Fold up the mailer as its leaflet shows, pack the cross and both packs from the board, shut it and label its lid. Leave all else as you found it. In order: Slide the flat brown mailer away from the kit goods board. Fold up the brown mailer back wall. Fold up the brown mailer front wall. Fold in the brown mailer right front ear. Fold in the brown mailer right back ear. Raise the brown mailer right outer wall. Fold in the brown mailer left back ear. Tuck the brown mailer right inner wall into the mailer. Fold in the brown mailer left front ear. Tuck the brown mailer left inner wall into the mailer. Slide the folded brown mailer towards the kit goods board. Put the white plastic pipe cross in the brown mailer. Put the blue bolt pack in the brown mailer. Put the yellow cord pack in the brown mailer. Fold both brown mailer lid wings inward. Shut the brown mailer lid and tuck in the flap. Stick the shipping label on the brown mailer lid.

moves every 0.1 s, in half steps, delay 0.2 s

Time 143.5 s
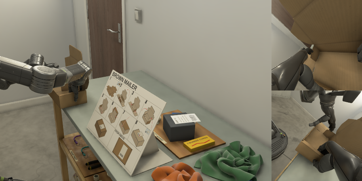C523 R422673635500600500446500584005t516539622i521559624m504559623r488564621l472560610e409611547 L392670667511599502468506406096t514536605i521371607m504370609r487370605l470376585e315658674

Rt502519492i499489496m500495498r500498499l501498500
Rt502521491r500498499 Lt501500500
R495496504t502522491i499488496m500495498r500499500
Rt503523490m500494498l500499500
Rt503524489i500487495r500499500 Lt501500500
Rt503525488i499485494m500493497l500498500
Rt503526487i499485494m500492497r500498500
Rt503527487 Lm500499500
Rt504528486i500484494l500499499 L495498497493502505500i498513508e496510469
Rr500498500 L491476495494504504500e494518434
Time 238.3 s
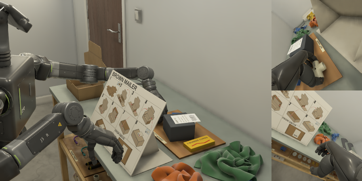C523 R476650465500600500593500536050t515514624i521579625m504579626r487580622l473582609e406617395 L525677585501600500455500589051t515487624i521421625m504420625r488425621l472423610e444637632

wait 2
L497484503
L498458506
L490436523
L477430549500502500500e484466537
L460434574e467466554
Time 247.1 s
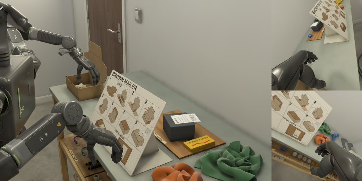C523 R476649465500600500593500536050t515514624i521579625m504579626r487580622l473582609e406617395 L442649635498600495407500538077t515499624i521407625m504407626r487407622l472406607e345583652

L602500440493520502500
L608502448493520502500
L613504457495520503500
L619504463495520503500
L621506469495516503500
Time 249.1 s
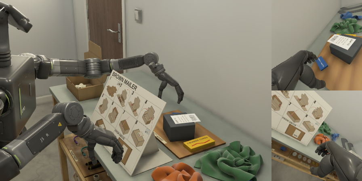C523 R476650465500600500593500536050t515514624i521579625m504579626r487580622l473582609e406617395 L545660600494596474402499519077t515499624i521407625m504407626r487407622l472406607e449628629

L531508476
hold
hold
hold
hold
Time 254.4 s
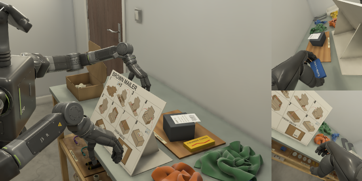C523 R476650465500600500593500536050t515514624i521579625m504579626r487580622l473582609e406618395 L504652610488598483418500558068t515491624i521411625m504406625r487410621l472411609e421628655

L381488525500500500500
L382490528500492500500
L383490529499488502500
L386492534499484502500e363352491
L393494542499484502500e373374473
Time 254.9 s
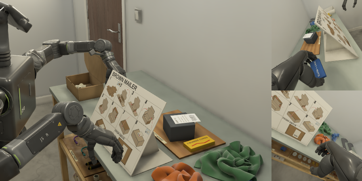C523 R476650465500600500593500536050t515514624i521579625m504579626r487580622l473582609e406617395 L473650617488598484420500559068t515491624i521411625m504406625r487410621l472411609e392613666

L401496554497482500500e382408462
L406498564496482502500
L413498573496482502500
L418500580496482505500
L427504588496482505500
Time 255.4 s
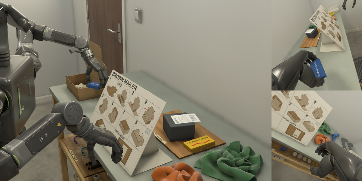C523 R476650465500600500593500536050t515514624i521579625m504579626r487580622l473582609e406617395 L449649628490598480412501548068t515491624i521411625m504406625r487410621l472411609e362585660

L436508596496482505500
L450512602497482503500
L459516607499480502500
L467522609499480502500
L475526613499480502500
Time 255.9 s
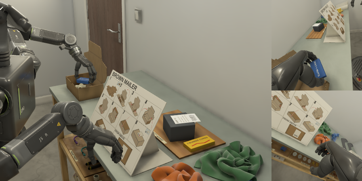C523 R476649465500600500593500536050t515514624i521579625m504579626r487580622l473582609e406617395 L433651650492597476406501534068t515491624i521411625m504406625r487410621l472411609e345583653

L484522592500484503500e512510510
L493512552502490501500
hold
hold
hold
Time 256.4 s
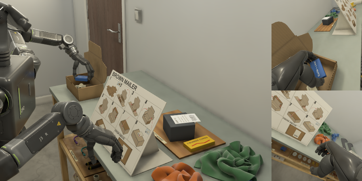C523 R476649465501600500593500536050t515514624i521579625m504579626r487580622l473582609e406617395 L428655670495596474402500522068t515491624i521411625m504406625r487410621l472411609e345587654

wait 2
L504498498
L507498498
hold
L505498497
hold
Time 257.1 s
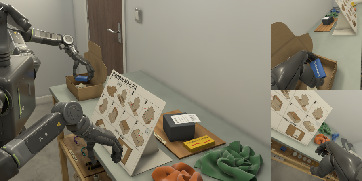C523 R476649465501600500593500536050t515514624i521579625m504579626r487580622l473582609e406617395 L428655670495597475402500521068t515491624i521411625m504406625r487410621l472411609e345586654

hold
L503538503
L505576504
L506600505
L508592507
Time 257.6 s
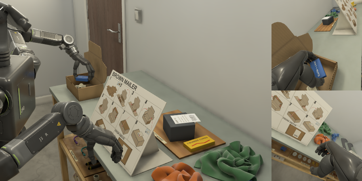C523 R476649465501600500593500536050t515514624i521579625m504579626r487580622l473582609e406617395 L429657670495597475402500521068t515491624i521411625m504406625r487410621l472411609e345587654

L505574504
L503558500
L501532498
hold
Lt499487499r501504500l500499500
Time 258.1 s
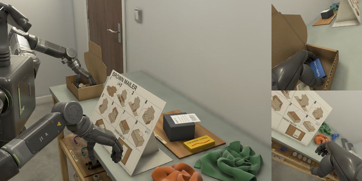C523 R476649465500600500593500536050t515514624i521579625m504579626r487580622l473582609e406617395 L429677671494596474402500522068t515491624i521411625m504406625r487410621l472411609e350595659

hold
hold
Rt500495500i500505500m500505500r500505500l500504500 Lt500493500i500505500r500502500
Rt500491500i500509500m500510500r500509500l500507500 Lt501500500i500499500r499500500l500499500
Rt500491500 Lt501501500m500499500r500499500
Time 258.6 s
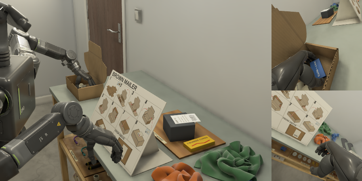C523 R476649465501600500593500536050t515514624i521579625m504579626r487580622l473582609e406617395 L430679671495597475402501521068t514491624i521411625m504406625r488411621l473411609e350596659

Lt500501500i500498500m500498500r500498500l500498499
Lt500501500i500498500m500497500r500497500l500497499
Lt500502500i500497500m500496500r500496500l500497499
Lt500508500i500496500m500493500r500494500l500495498
Lm499492500r500494500
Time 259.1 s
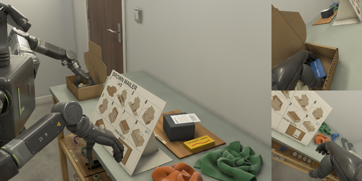C523 R476649465501600500593500536068t515505624i521588625m504589626r487589622l472589609e406617395 L429679671495597475402501521072t515494624i521409625m504405625r488410621l473409609e350596659

Lm499493500r499494501
Lt500502500m499495500r499496501
hold
Lm500502500
L503488497m500505500
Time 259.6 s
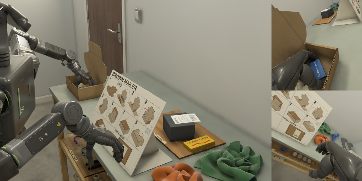C523 R476649465501600500593500536069t515505624i521588625m504589626r487589622l472589609e406617395 L429679671495597475402501521085t515501624i521405625m504398625r488404621l473406608e350596659

L503462497m500507500
L501428493m500506500r500501500
L499402486m500505500r500502500
R500498487502494501500 L502396470r500503500
R498494472502482501500 L508404451
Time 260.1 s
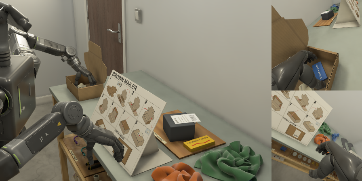C523 R476649465500600500593500536069t515505624i521588625m504589626r487589622l472589609e406617395 L429670671495597475402500521082t515501624i521405625m504403625r487402622l473406607e349594658

R498492456500472500500 L517422431l499498499
R498490451500468500500 L530438415500502500500
R498490451501468498500 L544454406501506498500
R498490451501468498500 L556468401503510500500
R498490451500468500500 L567480400504512498500
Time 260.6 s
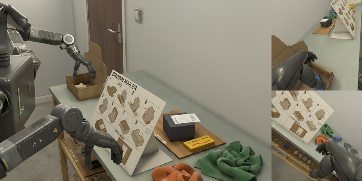C523 R475648457500600500585500552069t515505624i521588625m504589626r487589622l472589609e400615393 L433651657495597475402500522081t515501624i521405625m504405625r487405622l473407608e343585652

R496488452500468500500 L576486402504514498500
R496488452500468500500 L582490404505516497500
R498490453500468500500 L585492407505516497500
R496490452500468500500 L586492405505518497500e599514535
R496490452500468500500 L588492407505516497500
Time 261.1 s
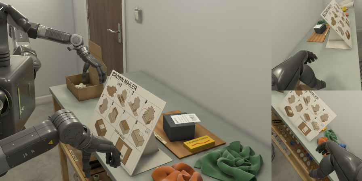C523 R474645446500600501569499573069t515505624i521588625m504589626r487589622l472589609e393611392 L449647634493598480406500533081t515501624i521405625m504405625r487405622l473407608e354581656

R497490461500474500500 L571494424504514498500
L541496459
L513496488
hold
hold
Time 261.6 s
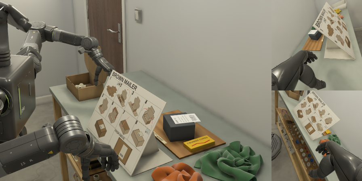C523 R473644438500600501553499585069t515505624i521588625m504589626r487589622l472589609e392611392 L465646618492598484410499543081t515501624i521405625m504405625r487405622l473407608e375588664

hold
hold
R503502500 L502500501
hold
hold
L500500500
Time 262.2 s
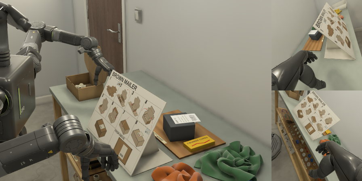C523 R473644438500600501554500584069t515505624i521588625m504589626r487589622l472589609e392611392 L465646618492598484409500543081t515501624i521405625m504405625r487405622l473407608e375588664

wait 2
B500498503
B501493512
B503485525
B505476539
B506468550
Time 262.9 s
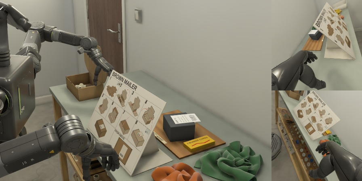C523 R474644439500600500553500585069t515505624i521588625m504589626r487589622l472589609e394611391 L463646618493598484409500541081t515501624i521405625m504405625r487405622l473407608e374588663

B508462561
B509458569
B510454576
B511452579
B512451581
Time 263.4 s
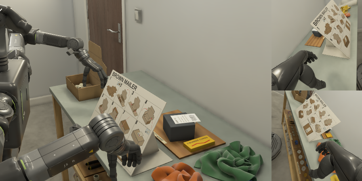C523 R493644442500600501536499593069t515505624i521588625m504589626r487589622l472589609e423611381 L449646617496598483403500524081t515501624i521405625m504405625r487405622l473407608e353588644

B512451581
B510454576
B509457570
B508462562
B507469551
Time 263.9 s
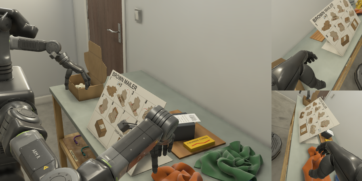C523 R520644454500600501509499600069t515505624i521588625m504589626r487589622l472589609e469611376 L429646610501598483400500496081t515501624i521405625m504405625r487405622l473407608e329588610

B505476540
B503484527
B501492513
hold
hold
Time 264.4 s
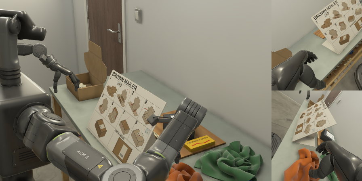C523 R534644465499600500492499600069t515505624i521588625m504589626r487589622l472589609e497611380 L419646603503598483402500479081t515501624i521405625m504405625r487405622l473407608e319588586

hold
hold
hold
E495501
E474505
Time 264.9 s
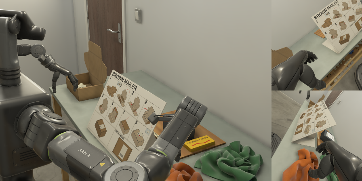C523 R534644466500600500491500600069t515505624i521588625m504589626r487589622l472589609e498611380 L418646604504598483402500478081t515501624i521405625m504405625r487405622l473407608e319588585

E442510
E408515
E383519
E376520
E388518
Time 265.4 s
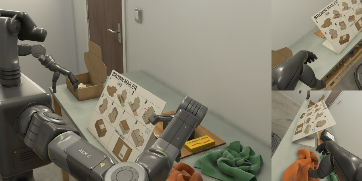C523 R534644466500600500491500600069t515505624i521588625m504589626r487589622l472589609e498611380 L418646603504598483402500478081t515501624i521405625m504405625r487405622l473407608e319588585

E419513
hold
hold
hold
hold
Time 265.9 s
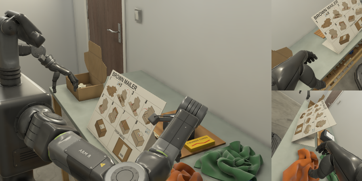C523 R534644466500600500491500600069t515505624i521588625m504589626r487589622l472589609e498611380 L418646603504598483402500478081t515501624i521405625m504405625r487405622l473407608e319588585

hold
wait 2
R528506529502490497500
R557514560505482494500
R577520583507476490500
R579520585507476490500
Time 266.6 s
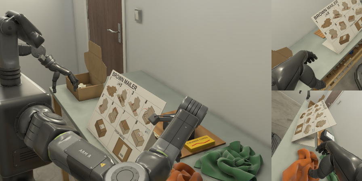C523 R536644467500600501489499599069t515505624i521588625m504589626r487589622l472589609e499612381 L418646603504598483402500479081t515501624i521405625m504405625r487405622l473407608e319588585

R574520581507476490500
R567520581507478490500
R557522578507480490500e541520596
R548524576506482492500e531512588
R537526573505484494500
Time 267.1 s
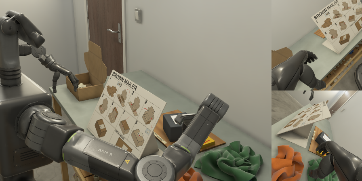C523 R552648485505600507472495596069t515505624i521588625m504589626r487589622l472589609e514623405 L418646604504598483402500478081t515501624i521405625m504405625r487405622l473407608e319588585

R526530575504486495500
R515530574502490497500
R506532572501492498500
R498534569500494497500
R495536569500494497500
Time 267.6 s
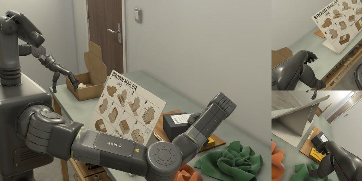C523 R562655503508599512458493591069t515505624i521588625m504589626r487589622l472589609e520626425 L418646604504598483402500478081t515501624i521405625m504405625r487405622l473407608e319588585

R493536570501494498500
R492532567
R495520544
R497508518
hold
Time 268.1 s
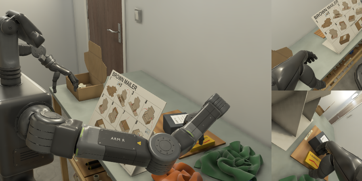C523 R561664522508599512453493588069t515505624i521588625m504589626r487589622l472589609e520629441 L418646604504598483402500478081t515501624i521405625m504405625r487405622l473407608e319588585

hold
R500498497
R502508501500498500500
R502526507
R503540510500496500500
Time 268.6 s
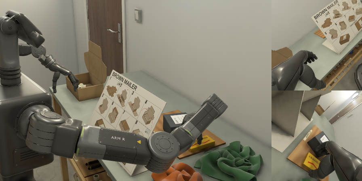C523 R561665524509599513453493588069t515505624i521588625m504589626r487589622l472589609e520629443 L418646604504598483402500478081t515501624i521405625m504405625r487405622l473407608e319588585

R504544511
R508542509
R512540511r500502499
R512538511
Rm499501499
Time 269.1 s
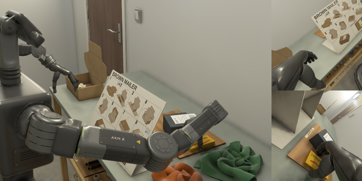C523 R562672526508599513452493587069t515505624i521588625m505588626r488588622l472589609e519632447 L418646604504598483402500479081t515501624i521405625m504405625r487405622l473407608e319588585

Rm498501499
R498504509m497502499r499502500
hold
Rt500504500i500498500m498498500r499497500l500496500
R498502506t500506500i500495500m499495500r500495500l500494500
R496502505r500495500l500494500
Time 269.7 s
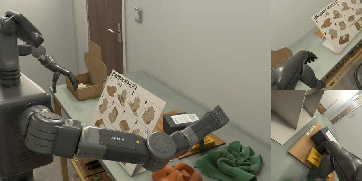C523 R564677526508599515451491587068t515505624i521588625m505587625r488588621l472589609e518633449 L418646603504598483402500479081t515501624i521405625m504405625r487405622l473407608e319588585

R498504503t500505500i500495500m499495500r500495500l500494500
Rt500505500i500495500m499495500r500495500l500494500
Ri500495500m499495500r500495500l500494500
R499496502t501500500i500495500m499500500r500495500l500494500
R496474495i500495500m500501500r500495500l500494500e507484488
